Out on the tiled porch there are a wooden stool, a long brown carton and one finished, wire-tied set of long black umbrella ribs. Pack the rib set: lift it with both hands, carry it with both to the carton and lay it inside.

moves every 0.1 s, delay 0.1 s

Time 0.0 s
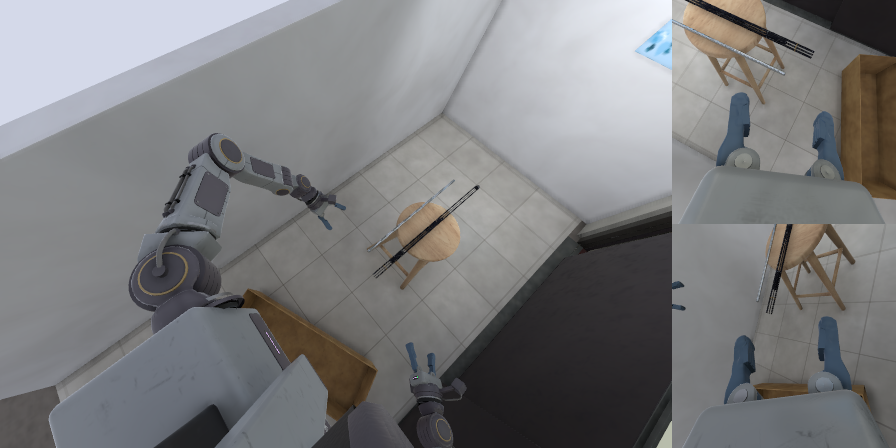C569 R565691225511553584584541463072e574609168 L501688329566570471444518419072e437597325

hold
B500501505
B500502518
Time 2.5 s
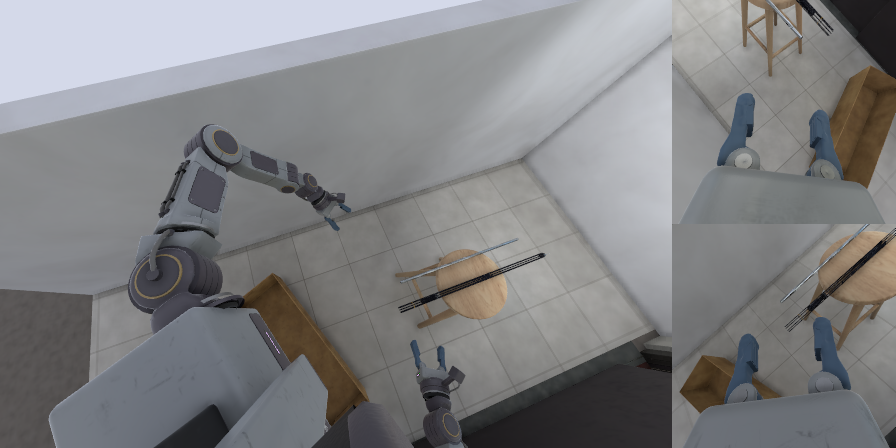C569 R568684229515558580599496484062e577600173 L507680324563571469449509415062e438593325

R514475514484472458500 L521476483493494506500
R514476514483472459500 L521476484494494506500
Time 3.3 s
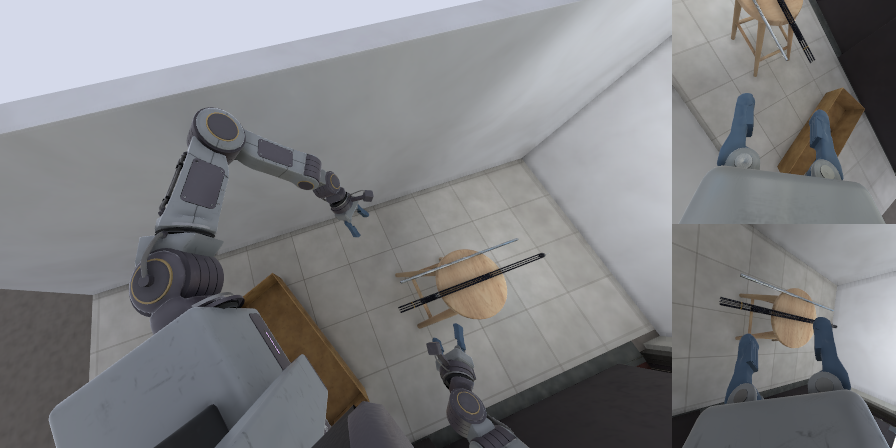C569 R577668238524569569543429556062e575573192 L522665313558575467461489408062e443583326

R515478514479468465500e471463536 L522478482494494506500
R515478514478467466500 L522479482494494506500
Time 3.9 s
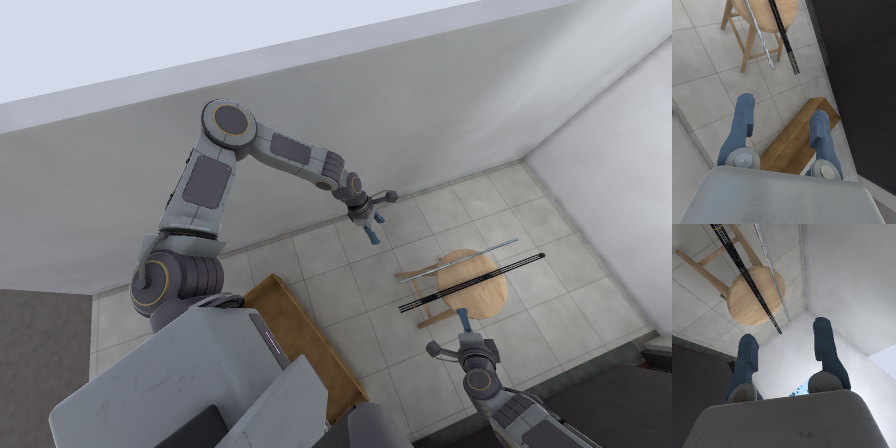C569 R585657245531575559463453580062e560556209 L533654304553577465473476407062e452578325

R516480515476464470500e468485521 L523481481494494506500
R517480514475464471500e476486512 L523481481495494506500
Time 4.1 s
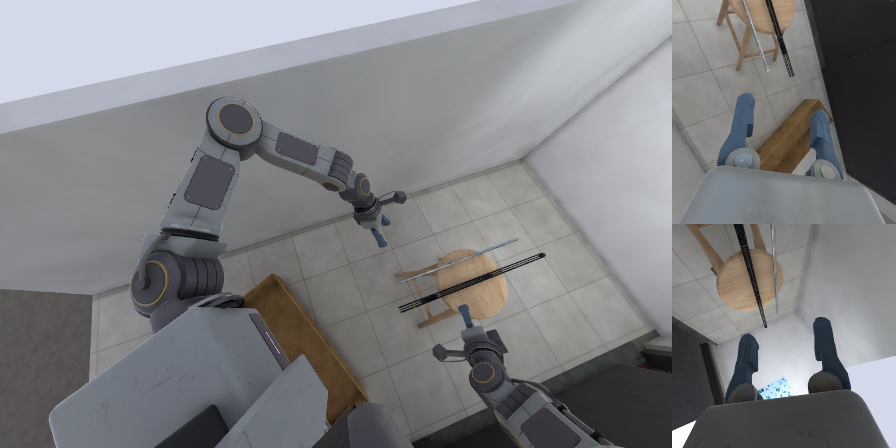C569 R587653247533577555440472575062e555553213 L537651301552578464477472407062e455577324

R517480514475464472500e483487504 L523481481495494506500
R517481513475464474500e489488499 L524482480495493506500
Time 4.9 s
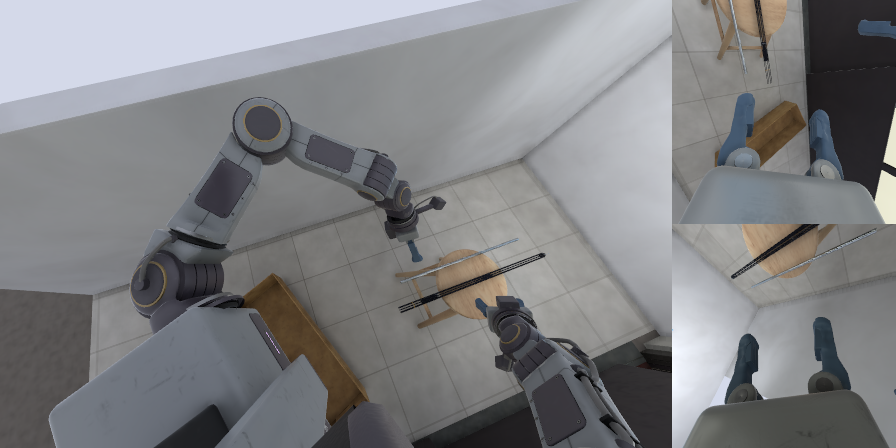C569 R599641257540583539411545495062e546546216 L552640288546580462496459409062e471571318

R518483514472461480500e498502504 L524484478495494507500
R518483514471460481500e499503505 L524485479495494507500
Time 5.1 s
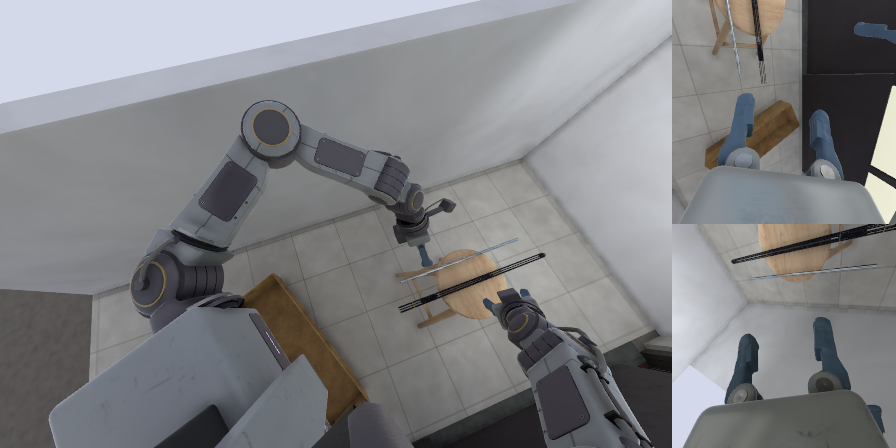C569 R602638259542584535421553468062e545546216 L556637285544581462501456410062e475570315

R518483514471460483500e499506506 L525485478495493506500
R519484514471460484500e499508508 L525486478495493506500
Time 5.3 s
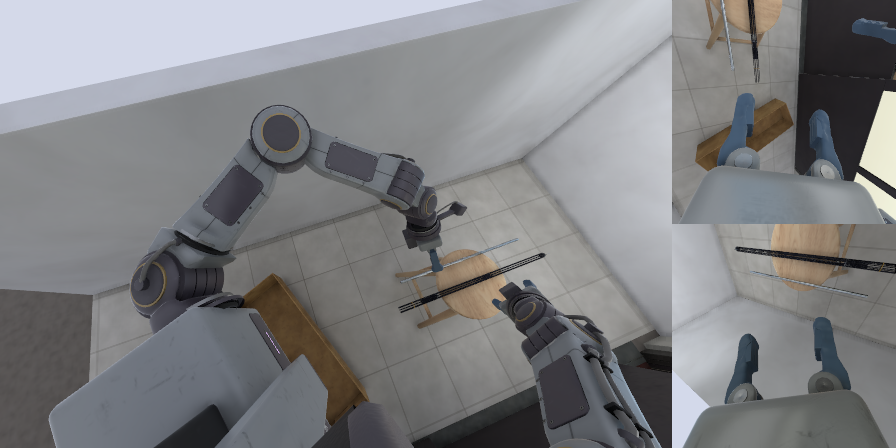C569 R605635261543585531437553443062e545547217 L561635281543582461506454411062e479570312

R519484514471460485500e500510508 L525486478496493506500
R519484515470459486500e501512509 L525486478496493506500
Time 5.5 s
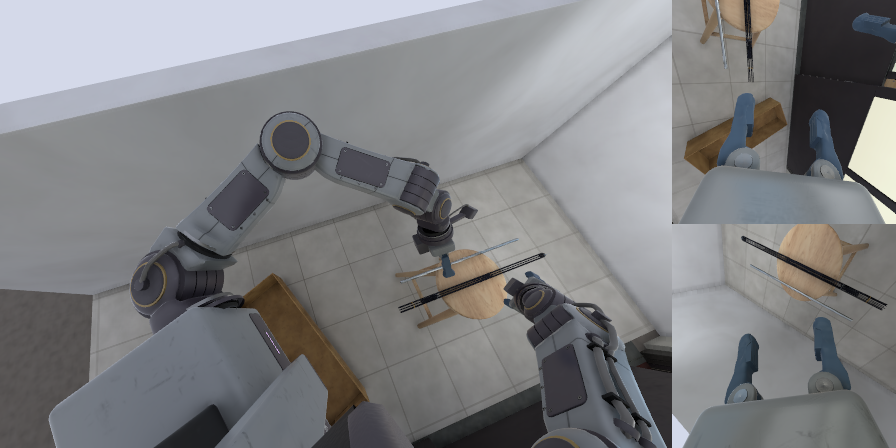C569 R608633264544586527457546423062e545548218 L565633278541582460512452413062e483569309

R519485515470459487500e501515510 L526486478496493506500
R520485514469459488500e501518512 L526487478496493507500
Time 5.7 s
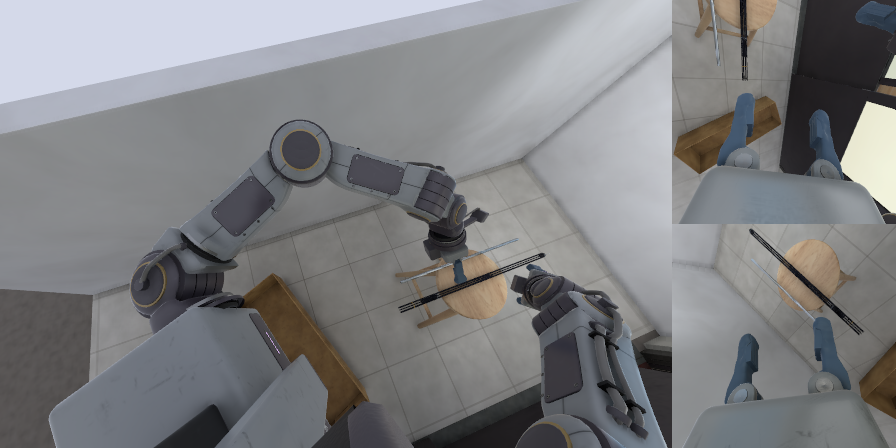C569 R611630266546586522480534408062e545550219 L569630274540582460517450415062e488569304

R519486514470460489500 L525488478496493507500
R516488512474466491500 L521490481497494505500
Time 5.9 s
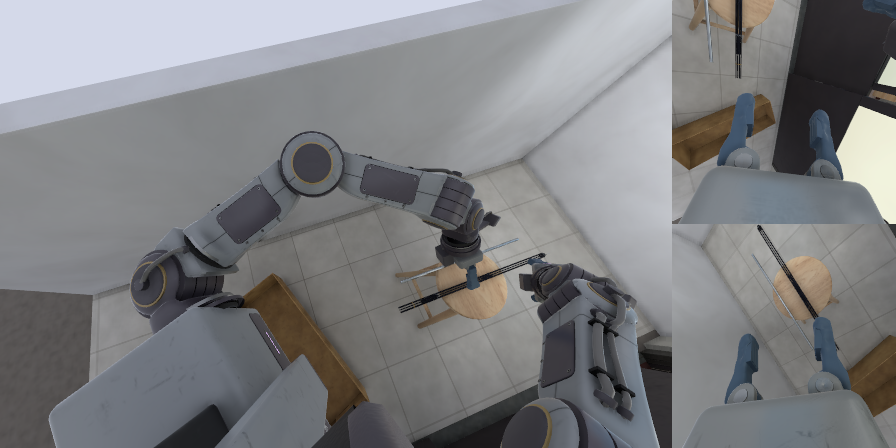C569 R614628269547587518504518402062e545553221 L573628271538583459522449417062e492569299

R512491510481474493500 L516492486497495504500
R507495506488484496500 L509495492
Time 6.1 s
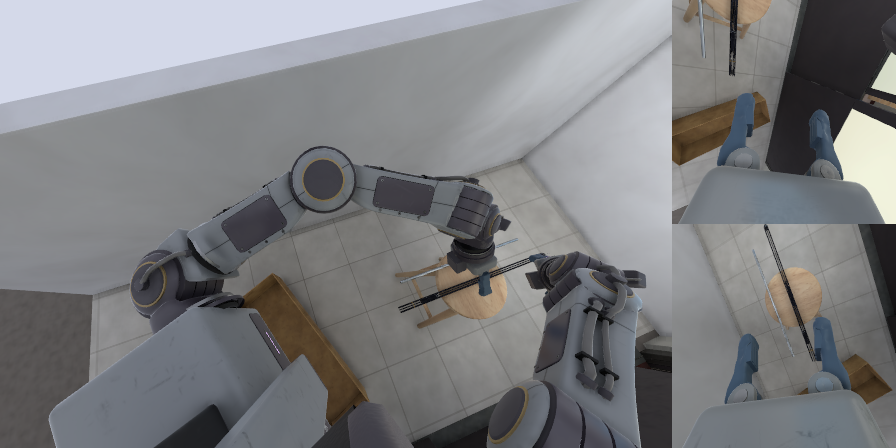C569 R617626271548587514524502403062e545556223 L577626268537583459527448419062e496569294

L505498496
hold
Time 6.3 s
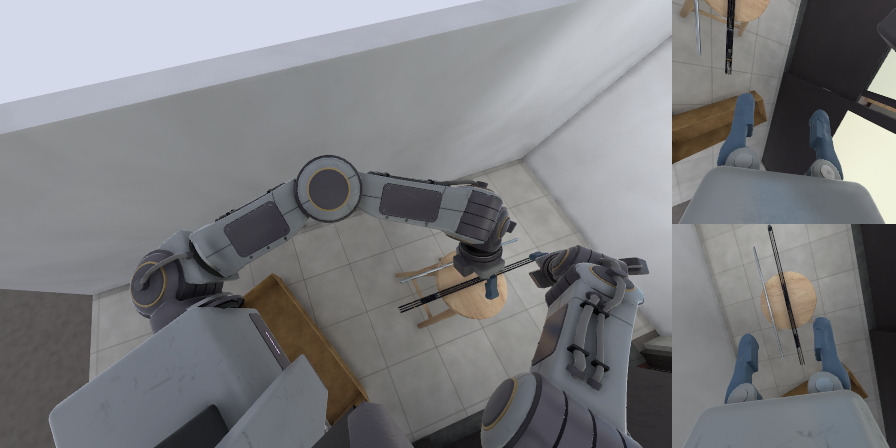C569 R618625272549586513533495406062e546559225 L578625266536583459529448420062e498569291

hold
hold
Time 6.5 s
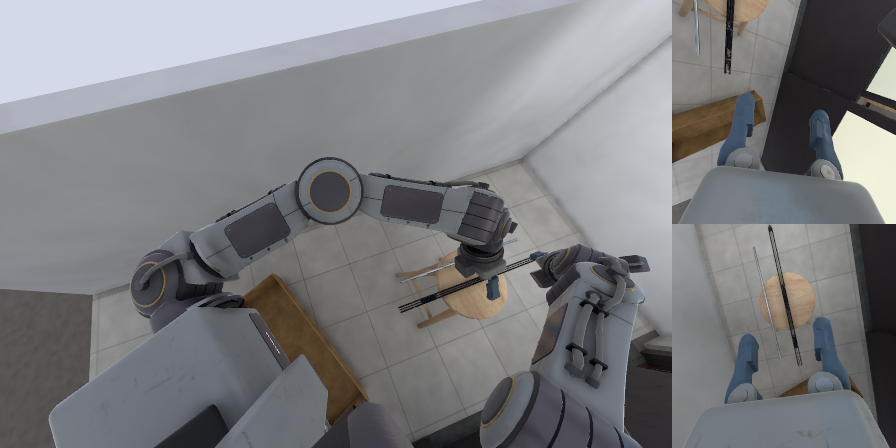C569 R618625272549586512534494406062e546559225 L579626266536583458529448420062e498569290

hold
R500502500 L500502500
R500505500e500504500 L499505500e500505501
R500509500e500509500 L499509500e500509501
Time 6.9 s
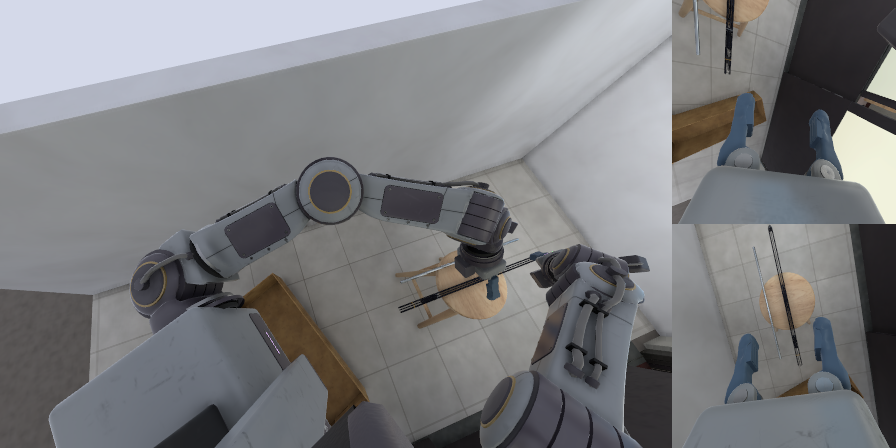C569 R618625272549586513534494406062e546559225 L579626266536583458529448420062e498569290

R500513500e500513499 L499513500e500513500
R500517500e500517499 L500517500e500517500
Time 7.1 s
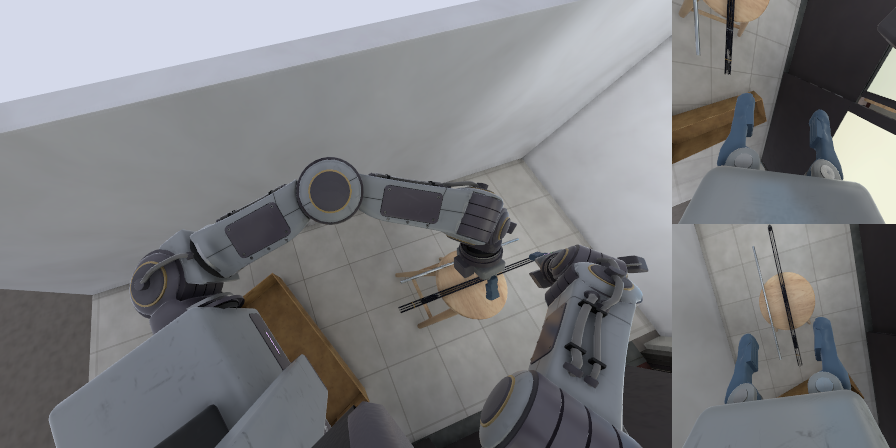C569 R618625272549586513534494406062e546559225 L579626266536583459529448420062e498570290

R500520500e500521500 L500521500e500521500
R500525500e500524500 L500525500e500524500
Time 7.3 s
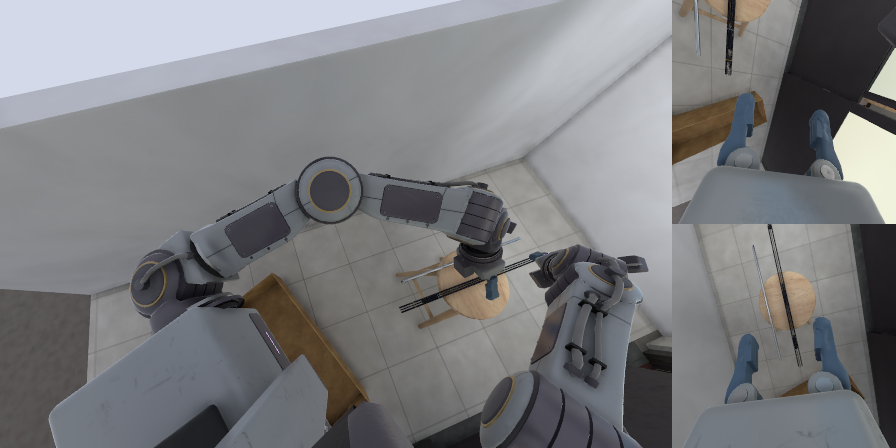C569 R618625272549586513534494406062e546559225 L579626266536583459529448420062e498569290

R499529500e500527501 L500529500e500527500
R499531500e500529501 L500531500e500529500
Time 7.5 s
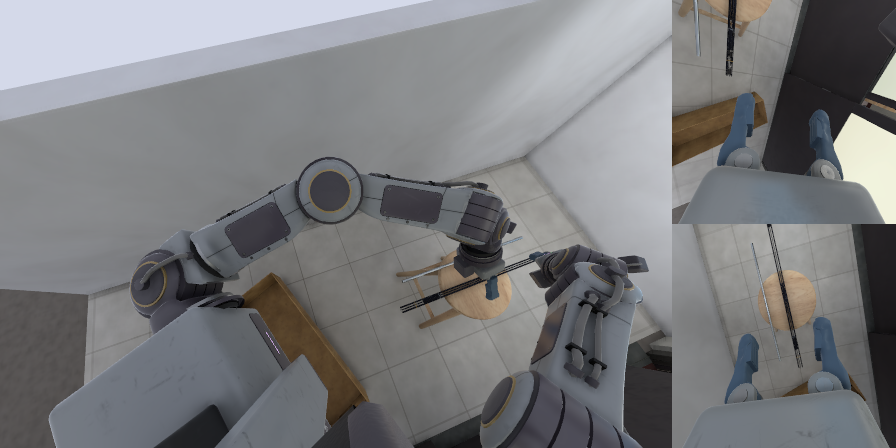C569 R618625272549586513534494406062e546559225 L579626266536583458529448420062e498570290

R500532500e500530501 L500531500e500530500
R500529500e500528500 L500529500e500529500
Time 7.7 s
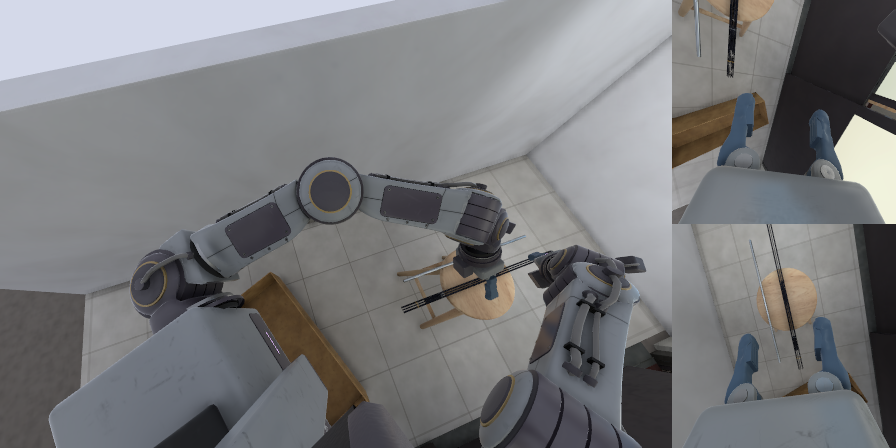C569 R618626272549586513534494406062e546560225 L579627266536583459529448420062e498570290

R500528500e500528500 L500528500e500528500
R500527500e500527500 L500527500e500528500
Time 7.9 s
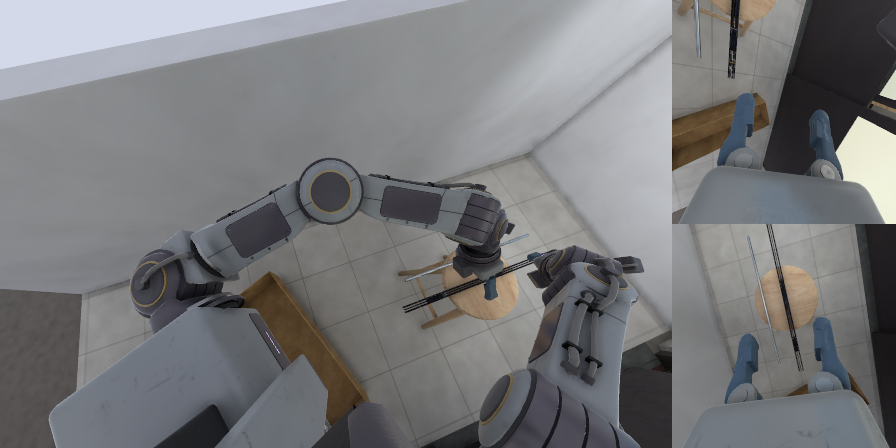C569 R618626272549586512534494406062e546560225 L579627266536583458529448420062e498570290

R500527500e500527500 L500527500e500527500
R500525500e500526500 L500526500e500526500
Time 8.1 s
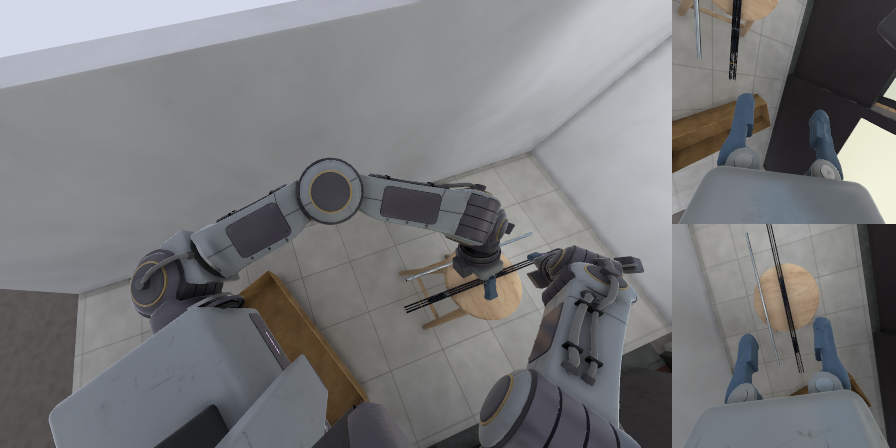C569 R618626272549586513534494406062e546560225 L579627266536583458529448420062e498570290

R500526500e500526500 L500527500e500526500
R500526500e500526500 L500526500e500526500
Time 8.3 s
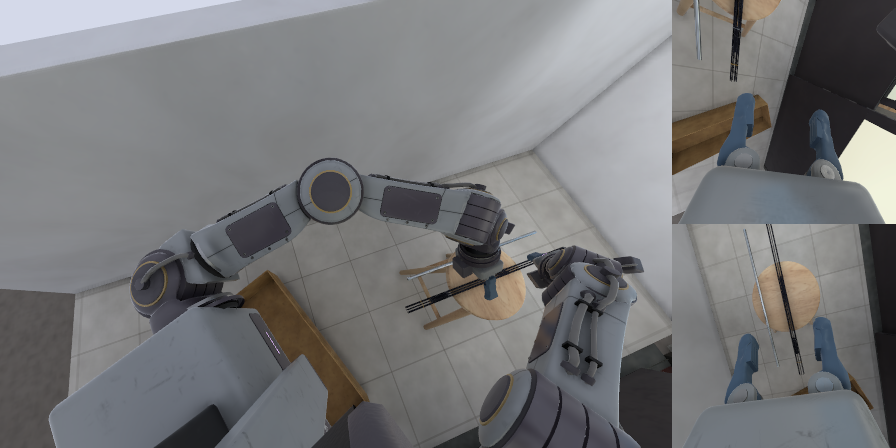C569 R618626272549586513534494406062e546560225 L579627266536583458529448420062e498570290

R500527500e500527500 L500527500e500527500
R500527500e500527500 L500526500e500527500
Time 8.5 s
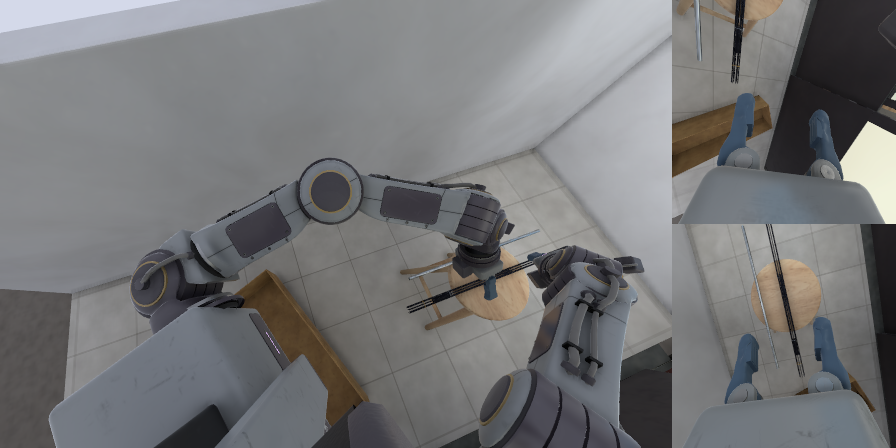C569 R618626272549586513534494406062e546560225 L579627266536583458529448420062e498570290

R500526500e500527500 L500526500e500527500
R500527500e500527500 L500527500e500527500
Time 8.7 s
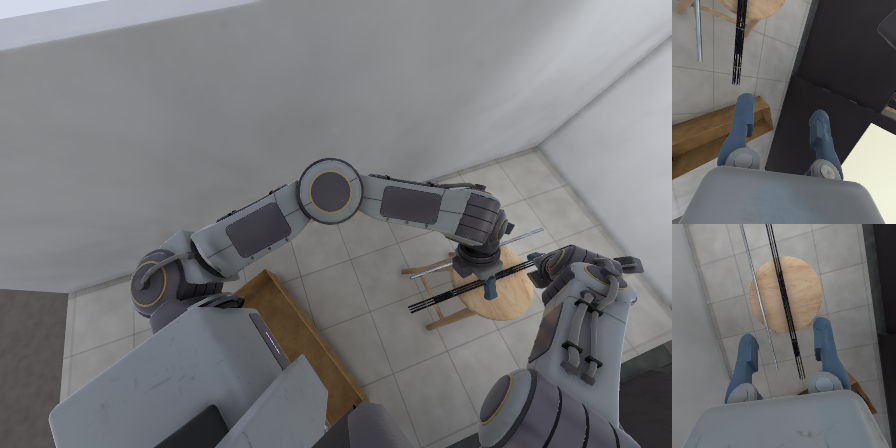C569 R618626272549586513534494406062e546560225 L579627266536583458529448420062e498570290

R500527500e500527500 L500527500e500527500
R500527500e500527500 L500527500e500527500
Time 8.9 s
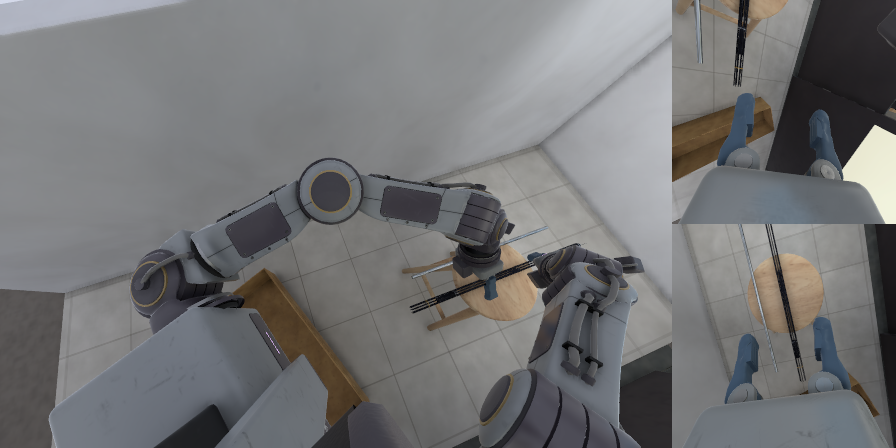C569 R618626272549586513534494406062e546560225 L579627266536583458529448420062e498570290

R500526500e500527500 L500526500e500526500
R500528500e500528500 L500528500e500527500
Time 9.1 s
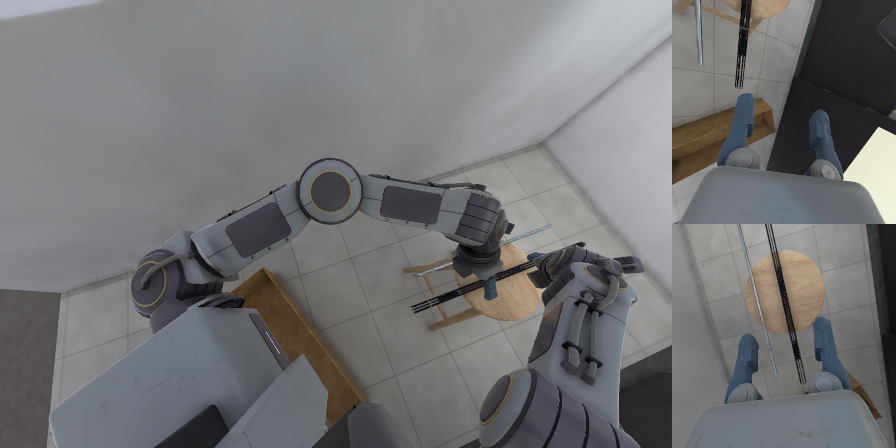C569 R618626272549586513534494406062e546560225 L579627266536583458529448420062e498570290

R500527500e500528500 L500528500e500527500
R500529500e500529500 L500529500e500529500
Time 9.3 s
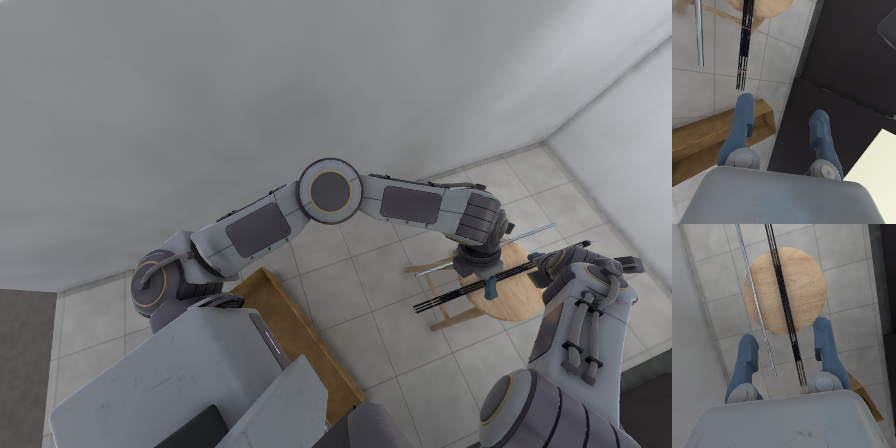C569 R618626272549586513534494406062e546560225 L579627266536583459529448420062e498570290

R500528500e500528500 L500528500e500529500
R500527500e500527500 L500527500e500528500
